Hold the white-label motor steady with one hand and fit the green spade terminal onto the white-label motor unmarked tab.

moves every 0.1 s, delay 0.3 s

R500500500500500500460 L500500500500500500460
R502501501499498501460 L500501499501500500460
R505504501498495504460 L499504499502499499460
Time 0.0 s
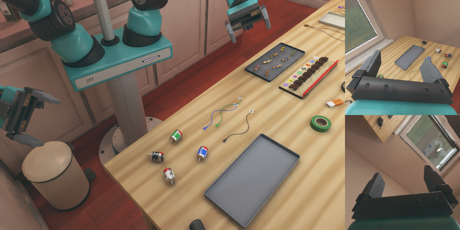C546 R420603346591521463541437566094 L550596424502512401409541503094

R509507502496492506468 L498506498504499499460
R511508503494489508500 L497508497505499499460
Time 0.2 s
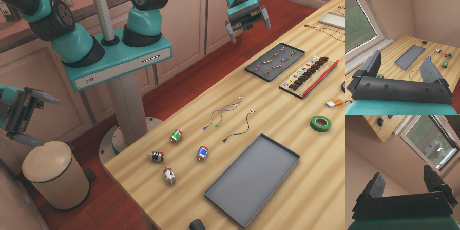C546 R421603347591521464541438567084 L550596424502512401409541504084

R513510503494487509500 L497509496506499499460
R514510503493486509500 L497511496507499499465
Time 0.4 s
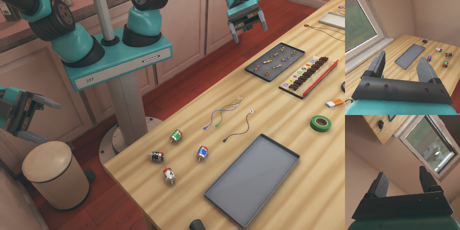C546 R422604347592524469539442571066 L549597423503515401409542504066

R514510503493486510500 L497512496508499498500
R513510503493486510500 L496513495508498498500
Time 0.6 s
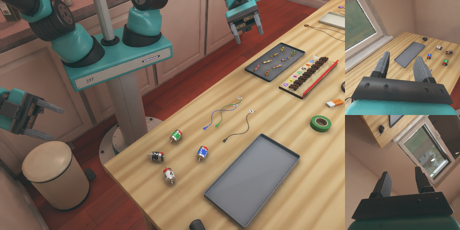C546 R425606348593528476535448578052 L548599422504519402409542505048

R513511504493486510500 L496513495509498498500
R513511504493487510500 L496513495509499498500
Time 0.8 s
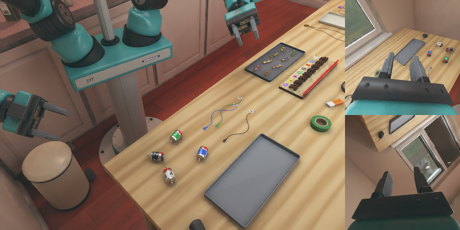C546 R428608349593534485530455584052 L548602421505525403410543507030

R513510503492487510500 L496513495509500497500
R513510502492486510500 L496513495509500498500
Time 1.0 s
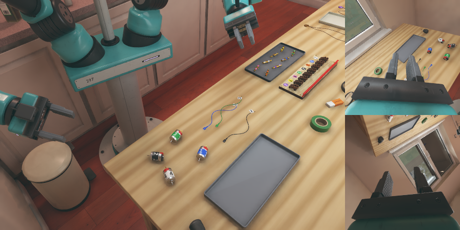C546 R431611349591540493524462589052 L547605420507531405410543508022

R512511503493486510500 L496513496509499498500
R513511503492486510500 L495514496509499498500
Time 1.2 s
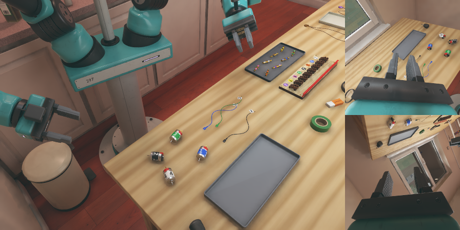C546 R434613350589546499517469594052 L546608419507537408411544511022

R512510503492487510500 L495514496509500498500
R512510503492487510500 L496513496509500498500
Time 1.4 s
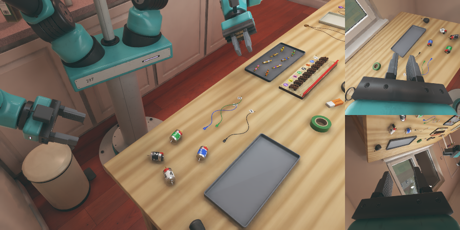C546 R436615351585552505509476597052 L545610418508543410411544513022

R512511503492487509500 L496513495509500498500
R512511502492486509500 L496513495509501498500
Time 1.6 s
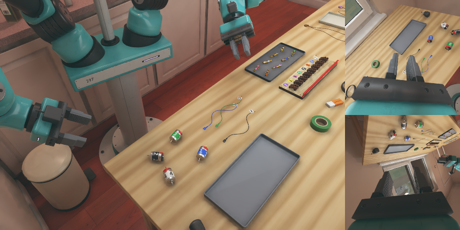C546 R439618352580559510500483598052 L544613417509549414412544516022

R511510502492486510500 L496513495509501498500
R511510502492487510500 L496513496509500498500
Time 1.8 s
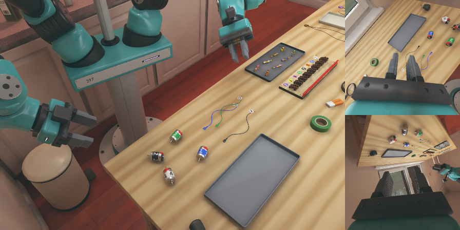C546 R442620353575564514491489599052 L544616416510555417412544519022

R512511502492487509500 L495513496509500498500
R512511502492486509500 L496513496509501499500
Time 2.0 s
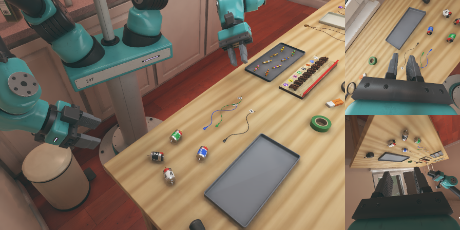C546 R444622353569571518481494598052 L543619415510560421413544523022

R511510502492486509500 L496513496509501499500
R511510502492487509500 L496513496509501498500
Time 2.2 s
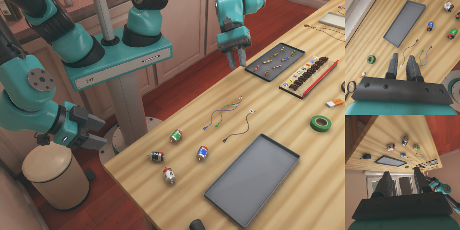C546 R446625354562576519472499596052 L542622414511566425414543526022

R511510501492487509500 L495513496509501498500
R512511501492486509500 L495513496509502499500
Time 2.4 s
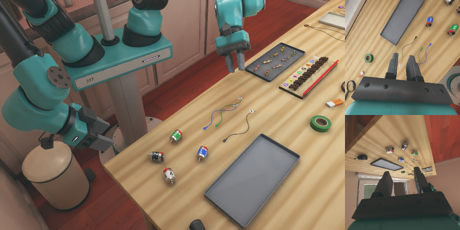C546 R449627354555581521461502592052 L541625413510571430414542529022

R511510501491486509500 L496512496509501499500
R511510501491486509500 L496513496509501499500
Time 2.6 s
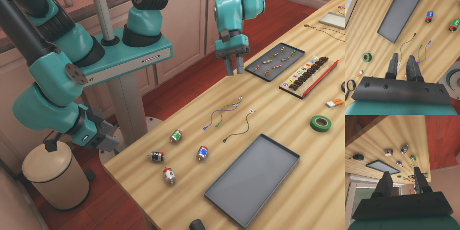C546 R451629354547586521452505588052 L540628412510575435415540533022

R511510501492486508500 L496513496509502499500
R511510501492486508500 L496513496509502499500
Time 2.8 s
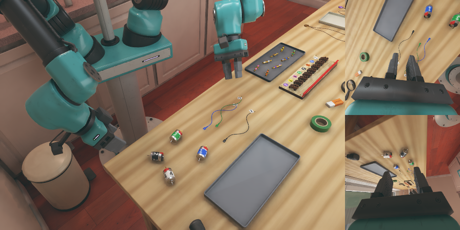C546 R454631355539590519442508581052 L539631411510579440415538537022

R511510501492485508500 L496513497509501499500
R511511501492485508500 L496512496509501499500
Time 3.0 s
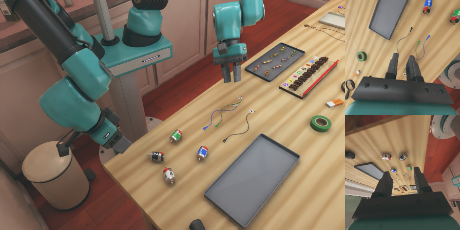C546 R456634355532593517433509574052 L538633410510583445416536540022

R511510500492486508500 L495513496509502499500
R512510500492486507500 L496513496509502500500
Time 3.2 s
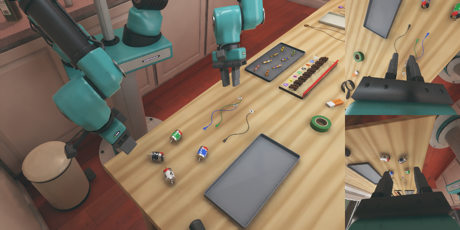C546 R459636355524596515425509565052 L537636409510587451417534544022

R512510501492485507500 L496513497509502500500
R512510501492485507500 L496512497509502500500
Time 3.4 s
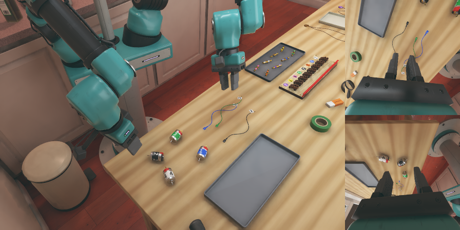C546 R461638355518598511418508556052 L536639408509590457417531547022

R512510500492485506500 L495513496509502500500
R512510500492485506500 L495513496509502500500
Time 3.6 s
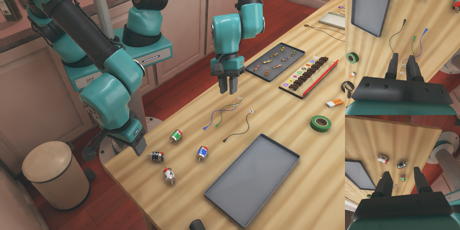C546 R464640356512599506412507546052 L536642408508593463418527550022

R512510500492485506500 L495513497509502500500
R513511500492485506500 L496513496508502500500
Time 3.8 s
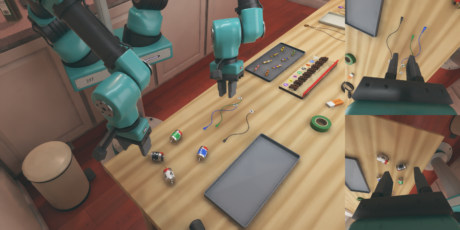C546 R466642356506600501406506535052 L535645407508595470419523553022

R513511500492485505500 L496513496508502501500
R513511500493485504500 L496513496509502501500
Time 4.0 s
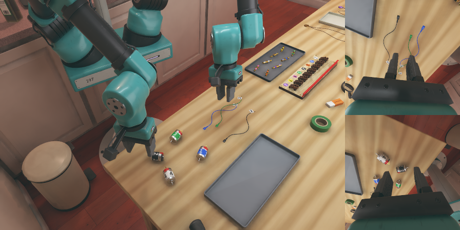C546 R469645356502600496403503524052 L534648406507597476419519556022

R513511499493484504500 L495513497509502501500
R512511500493484504500 L495512497508502501500
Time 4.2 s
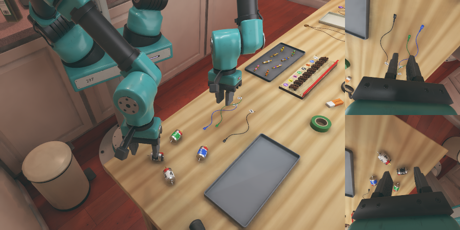C546 R472647356499599490401500512052 L533650405506598482420515558022

R513512501493485503500 L497511497507501501500
R514512500493485503500 L497511497506501501500
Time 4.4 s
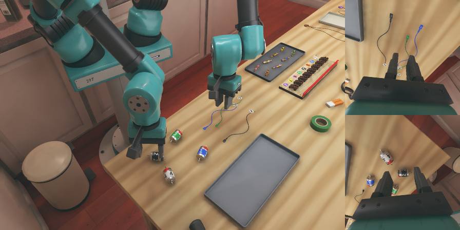C546 R475649356498599484400498500052 L532653404504599489421510560022

R513512500494486502500 L498509498505501500500
R512512500495487501500 L498509498504501500500
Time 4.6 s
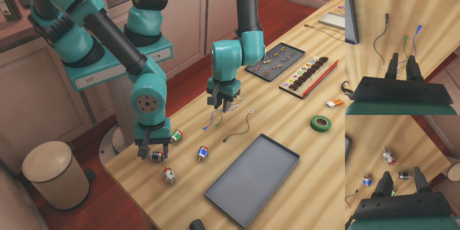C546 R477652356498598479401495489052 L531656403503600494421506561022

R509508500496490500500 L498506498503501501500
R506506500498493500500 L499504499503501501500
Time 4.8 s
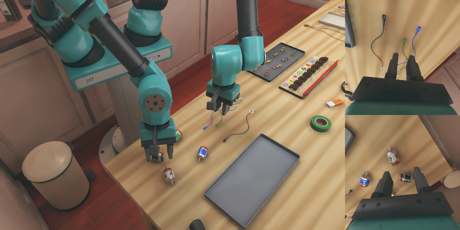C546 R480655357498596474403492478052 L530658403503600498422503562022

R503504500499496500500 L499503500
hold
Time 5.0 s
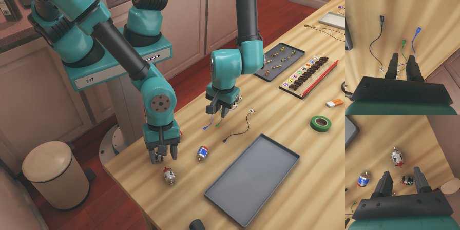C546 R483657357500596471405491471052 L530660402502600501422501563022

L500500500
hold
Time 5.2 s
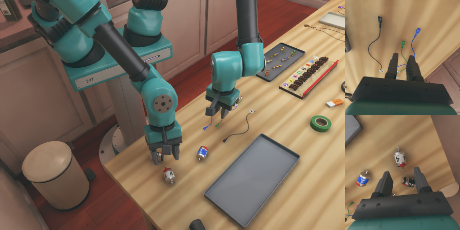C546 R483658357501595470406491468052 L530660402502600502423500563022

hold
hold
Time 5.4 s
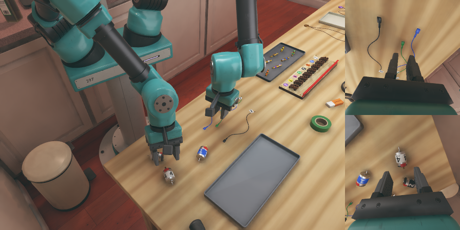C546 R483658357501595470406491467052 L530660402502600502423500563022

hold
R501507493500499500489 L502506500
R503514486 L503513501
R504520483 L503517501
R504520484 L502516501
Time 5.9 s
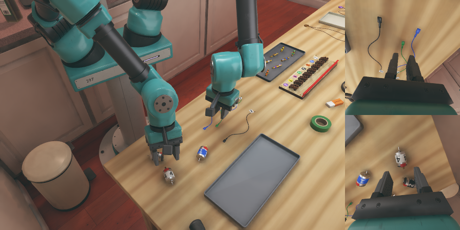C546 R483658356502595470406491467052 L530660402502600502423500563022

R503518488 L501513500
R501514492 L501508500
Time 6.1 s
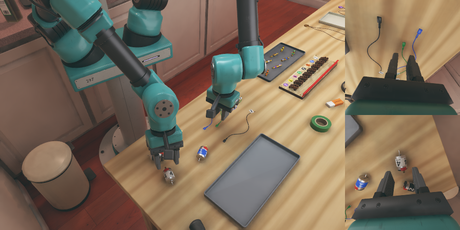C546 R484662353502595470406491467041 L531664403502600502423500563022

R500508496 L500505500
R500503499
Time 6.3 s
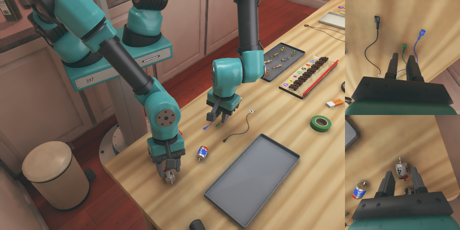C546 R485666350502595470406491467041 L531667403502600502423500563022

hold
R500500500
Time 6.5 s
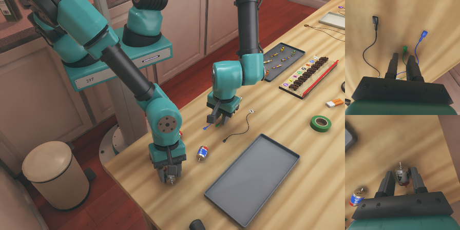C546 R485669348502595470406491467041 L531669403502600502423500563022

hold
hold
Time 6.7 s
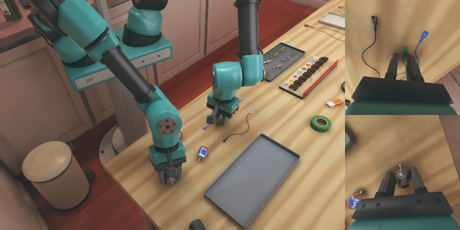C546 R485669348502595470406491467041 L531669403502600502423500563022

hold
L500504500500501500500
L500507500
L500506500
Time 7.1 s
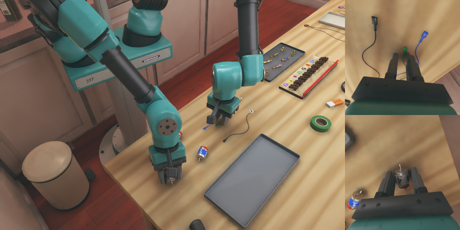C546 R485669348502595470406491467041 L531669403502600502423500563022

L500503500
L500502500
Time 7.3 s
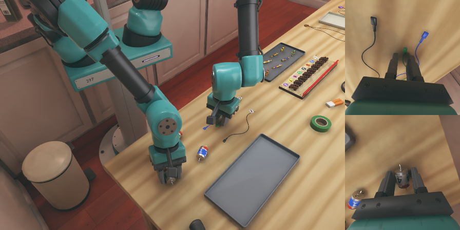C546 R485669348502595470406491467041 L531671403502600502423500564022

hold
R500500500500500500460 L500500500500500500478
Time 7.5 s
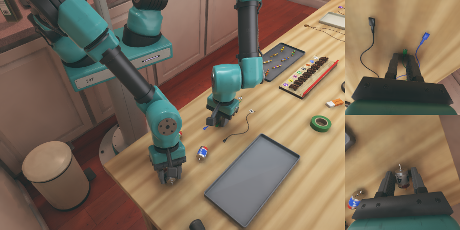C546 R485669348502595470406491467041 L531671403502600502423500564022

hold
hold
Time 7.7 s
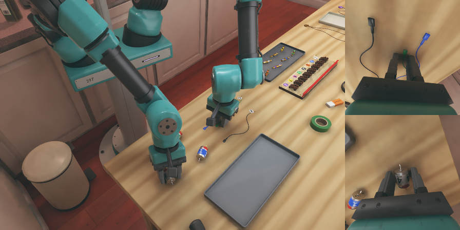C546 R485669348502595470406491467041 L531672403502600502423500564022

hold
hold
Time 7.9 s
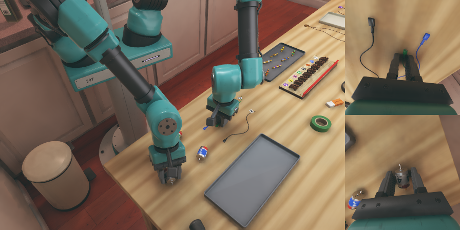C546 R485669348502595470406491467030 L531672403502600502423500564009

hold
hold
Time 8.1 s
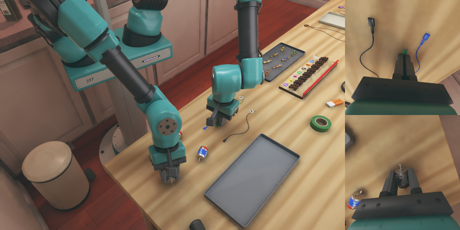C546 R485669348502595470406491467027 L531672403502600502423500564003

hold
hold
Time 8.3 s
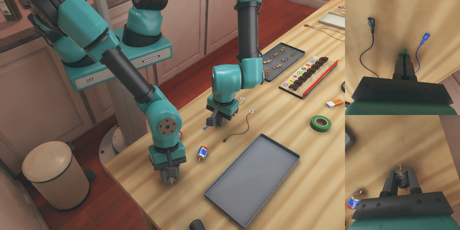C546 R485669348502595470406491467027 L531672403502600502423500564003

hold
R501493500500499498500 L499490500498497500500
